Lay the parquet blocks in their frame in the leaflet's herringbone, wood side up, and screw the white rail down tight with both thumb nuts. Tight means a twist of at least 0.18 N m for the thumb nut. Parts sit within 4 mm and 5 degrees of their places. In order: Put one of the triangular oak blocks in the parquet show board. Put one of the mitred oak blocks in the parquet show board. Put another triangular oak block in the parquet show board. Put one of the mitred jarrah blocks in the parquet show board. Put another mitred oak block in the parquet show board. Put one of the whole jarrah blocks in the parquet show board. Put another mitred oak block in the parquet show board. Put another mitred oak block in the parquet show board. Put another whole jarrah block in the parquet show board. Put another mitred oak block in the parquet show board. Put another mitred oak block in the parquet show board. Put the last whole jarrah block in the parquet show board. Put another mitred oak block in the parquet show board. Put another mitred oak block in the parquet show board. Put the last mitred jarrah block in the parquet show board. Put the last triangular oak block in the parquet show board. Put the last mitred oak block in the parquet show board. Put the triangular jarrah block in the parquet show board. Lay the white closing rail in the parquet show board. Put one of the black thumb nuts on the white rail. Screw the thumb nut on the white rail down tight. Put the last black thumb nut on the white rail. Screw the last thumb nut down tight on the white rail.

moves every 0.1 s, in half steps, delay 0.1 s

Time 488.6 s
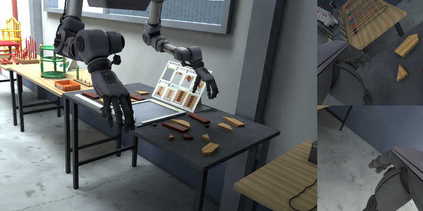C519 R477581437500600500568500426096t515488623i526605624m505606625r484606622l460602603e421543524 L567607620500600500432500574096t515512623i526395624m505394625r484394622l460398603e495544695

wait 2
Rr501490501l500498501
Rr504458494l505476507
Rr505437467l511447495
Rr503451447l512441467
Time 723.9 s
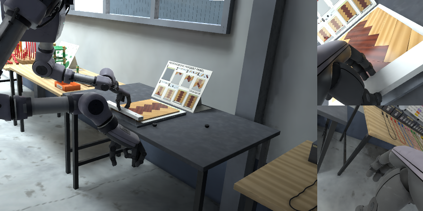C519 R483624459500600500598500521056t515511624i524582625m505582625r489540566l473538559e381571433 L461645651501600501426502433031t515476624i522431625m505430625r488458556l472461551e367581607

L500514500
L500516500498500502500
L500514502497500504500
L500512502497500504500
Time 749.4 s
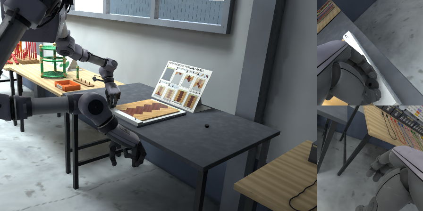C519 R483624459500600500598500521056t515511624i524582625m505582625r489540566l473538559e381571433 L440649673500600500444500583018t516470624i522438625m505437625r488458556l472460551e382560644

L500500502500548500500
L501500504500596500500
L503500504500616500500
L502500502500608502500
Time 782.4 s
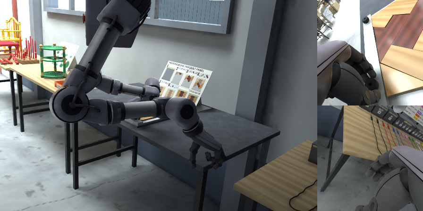C519 R547624462500600500598500521056t515511624i524582625m505582625r489540566l473538559e445571436 L481648630501600499581499441021t515471624i522435625m505434626r489460566l473462559e427584581

L500500498500610500500t500497499i500501500m500504499
L498500498502616500500t500491497i500502499m500507498r500500498l500500499
L500498498502618498500t501485496i500505498m500508498r500500497l500500497
L498498498500618498500r500500497
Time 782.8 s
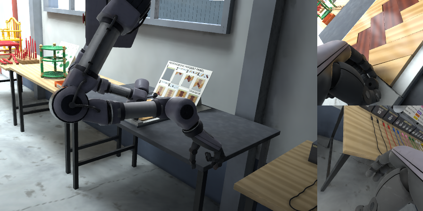C519 R547624462500600500598500521056t515511624i524582625m505582625r489540566l473538559e445571436 L481649629499600499514500401019t516470624i522436625m505436625r489460565l473462558e410575577

L498498498500616498500r500500497l500500498
L498498498500618498500t500487496m500507497r500500497l500500498
L498498498500616498500r500500497l500500498
L498498498500614498500t499487496r500499497l500500498
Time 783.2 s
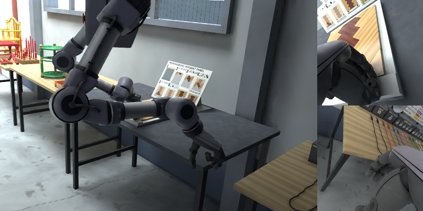C519 R547624462500600500598500521056t515511624i524582625m505582625r489540566l473538559e445571436 L481649629499600500434499424018t516469624i522436625m505436625r489460561l473462555e394563592

L498498500498604498500
L500498500498590498500r500499498l500499498
L500498500500584498500
L500498502500584498500r500499498l500499498
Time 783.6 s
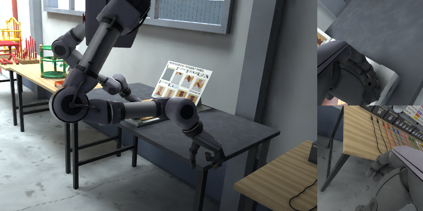C519 R547624462500600500598500521056t515511624i524582625m505582625r489540566l473538559e445571436 L481649629499600500401499487018t515469624i522436625m505436625r488459558l473461553e392553613

L500498502498584500500
L500500502498586500500
L500500500498588500500r500499499l500499499
L502498500498592502500
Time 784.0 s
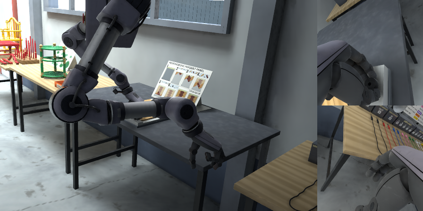C519 R547625462500600500598500521056t515511624i524582625m505582625r489540566l473538559e445571436 L480649629500600501412500548018t515469624i522436625m505436625r488458556l472461551e402545637

L502498500498598502500
L502498500498610500500
L502498500496616501500
L502500500496616503500
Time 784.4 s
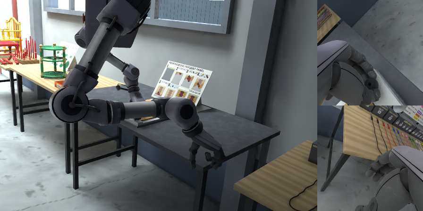C519 R547625462500600500598500521056t515511624i524582625m505582625r489540566l473538559e445572436 L480649630501600501469499595018t515469624i522437625m505436625r488457555l472460551e414553640

L502500500498616502500
L502500500500616502500
L504498497500588502500
L503498496501542504500
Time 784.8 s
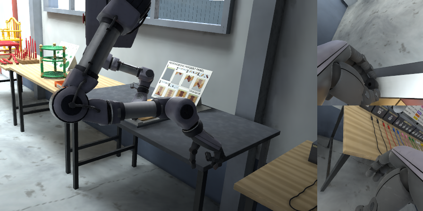C519 R547624462500600500598500521056t515511624i524582625m505582625r489540566l473538559e445572436 L480649630501600500549500587018t515470624i522437625m505436625r488457555l472460551e425571627

hold
hold
L500500498500500500500
hold
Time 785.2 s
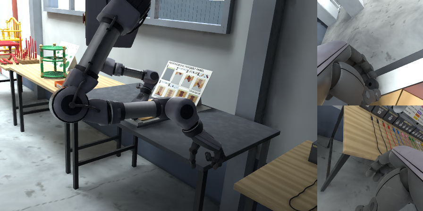C519 R547624462500600500598500521056t515511624i524582625m505582625r489540566l473538559e445571436 L480649630500600500558500582018t515470624i522437625m505437625r488457555l472460551e427573625

hold
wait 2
L500500500
hold
hold
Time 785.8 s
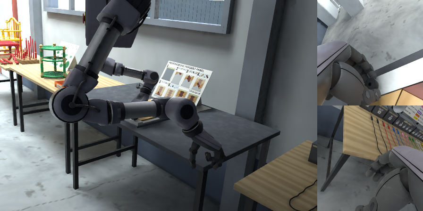C519 R547624462500600500598500521056t515511624i524582625m505582625r489540566l473538559e445571436 L480649630500600500558500582018t515470624i522437625m505436625r488457555l472460551e427573625

hold
L500500498500492500500t500491498i500503500m500505499
L499498496500478500500t500498500i500501500m500501500
L499498496500442500500t500501500i500499500m500499500
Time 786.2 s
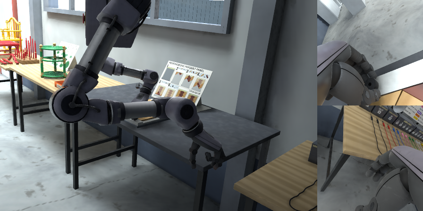C519 R547624462500600500598500521056t515511624i524582625m505582625r489540566l473538559e445571436 L480649630500600500552500586020t515471624i522437625m505436626r488457555l472460551e425571627

L499500496500406500500
L498500500500386500500i500498500m500499500
L498500498498382500500t501500500m500498500
L500500498498384498500t501502500i500497500m500497500
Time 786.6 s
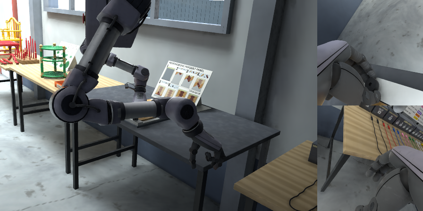C519 R547625462500600500598500521056t515511624i524582625m505582625r489540566l473538559e445571436 L480649629499600500478499598023t515472624i522435625m505434625r488457555l472460551e415554640

L500500498500384498500i500499500
L500500498502396498500
L500500498502406498500i500499500m500499500r500502504l500501504
L502498498502412498500m500499500r500501505l501502505
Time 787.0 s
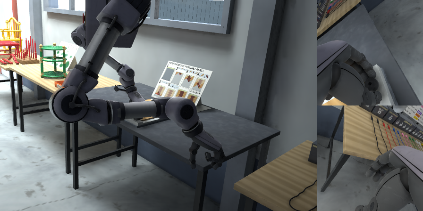C519 R547625462500600500598500521056t515511624i524582625m505582625r489540566l473538559e445571436 L480649629498600500416499554027t515474624i522433625m505432625r488458556l472460552e403545637

L502498498502416498500t500501500i500498500r500501505l501502506
L502500498502420498500r500501506l500501504
L500500498502418498500l500500503
L500500500504418497500r500501504l500500502
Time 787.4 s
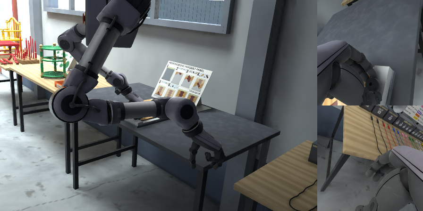C519 R547624462500600500598500521056t515511624i524582625m505582625r489540566l473538559e445571436 L481648629499600498400499496029t515475624i522432625m505431625r489459564l473462558e393552616

L500502500504414499500
L502502498502408500500
L504502499502396500500
L504500501504386499500
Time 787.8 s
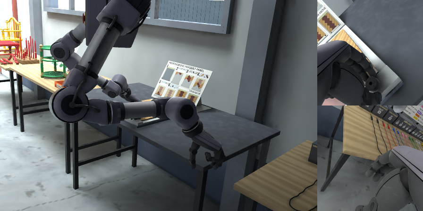C519 R547625462500600500598500521056t515511624i524582625m505582625r489540566l473538559e445571436 L481649629500600498425499433029t515475624i522432625m505431625r489460566l473462559e393562594

L502500502504382501500
L500500502502384502500
L500500502502384502500
L502500502502382502500
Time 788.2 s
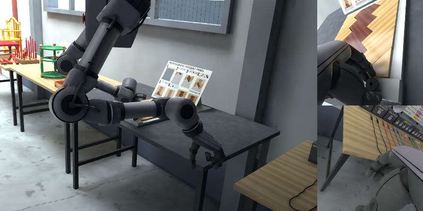C519 R547624462500600500598500521056t515511624i524582625m505582625r489540566l473538559e445572436 L481649630501600499502499400029t515475624i522431625m505431625r489460566l473462559e408574577

L502498502501382504500t500499500i500499501m500501500
L500498502501384504500t500496500i500502501m500505500
L498498502501384504500t500495500i500504500m500505500
L500498500501424504500t500495500i499507500m500505500
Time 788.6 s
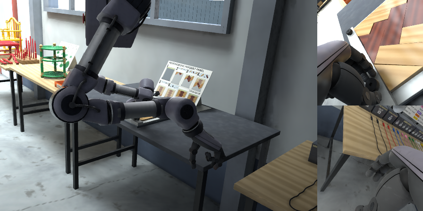C519 R547624462500600500598500521056t515511624i524582625m505582625r489540566l473538559e445571436 L481649630502600500577499437023t515472624i522433626m505435625r489460566l473462559e427584581

L500498500501478504500t500499500i500502500m500501500
L498500500498538502500t501495498i500502499m500503498r500500499
L500500498498586502500t501490497i500503498m500505497r500500497l500500497
L500500498500608502500t501490497i500504498
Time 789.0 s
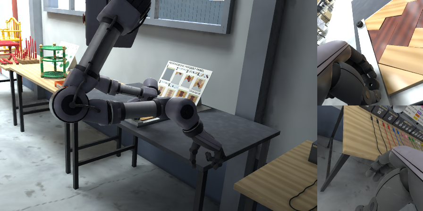C519 R547624462500600500598500521056t515511624i524582625m505582625r489540566l473538559e445571436 L481649630500600499564499423019t516471624i522436625m505437625r489460565l473462558e424583579

L500498500502616500500t500489497i500504499m500505498r500500497
L498498500502620498500t500488497i500505499m500506498r500500497l500500498
L498498500502618498500l500500498
L498498500500618498500r500500497l500500498
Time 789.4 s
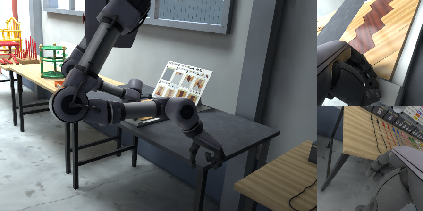C519 R547624462500600500598500521056t515511624i524582625m505582625r489540566l473538559e445571436 L481649629499600500485500401018t516470624i522437625m505437625r489460561l473462555e405573578

L498498500500618498500l500499498
L498498500500614498500t499488497r500499497l500499498
L498498498500610498500
L498498500498602498500t499489497r500499498l500499498
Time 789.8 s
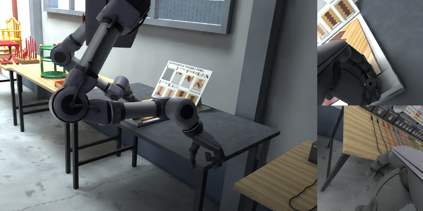C519 R547624462500600500598500521056t515511624i524582625m505582625r489540566l473538559e445571436 L481649629499600500416500446018t515469624i522436625m505436625r488459557l473461553e393560597

L498498500498590500500
L500498500500584500500
L500500500500582498500i500506498m500507497r500498499l500499499
L500500500498580500500
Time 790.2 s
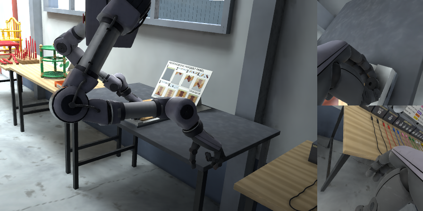C519 R547624462500600500598500521056t515511624i524582625m505582625r489540566l473538559e445571436 L481649629500600500400500506018t514469624i522437625m505436625r488458556l472460551e393552618

L498500500498582500500
L498500500498584500500
L498498500498590500500
L500498500498596502500
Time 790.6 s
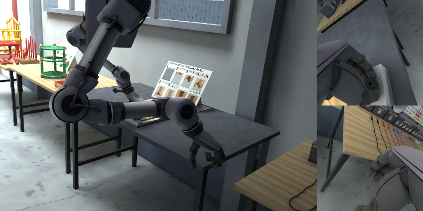C519 R547625462500600500598500521056t515511624i524582625m505582625r489540566l473538559e445572436 L480649629500600501422500563018t514469624i522437625m505436625r488457555l472460550e404545639

L500500500498606502500
L500500500498612500500
L500498500498616500500
L500500500498618502500t502489497i500504499
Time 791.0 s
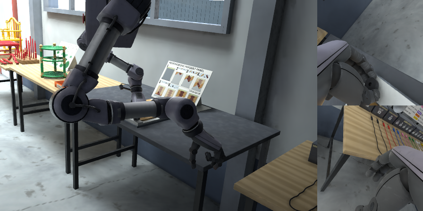C519 R547625462500600500598500521056t515511624i524582625m505582625r489540566l473538559e445572436 L480649630501600501492499600018t514470624i522437624m505436625r488457555l472460550e416556639

L500500500498616502500
L500498500498604502500
L500498500501560504500
hold
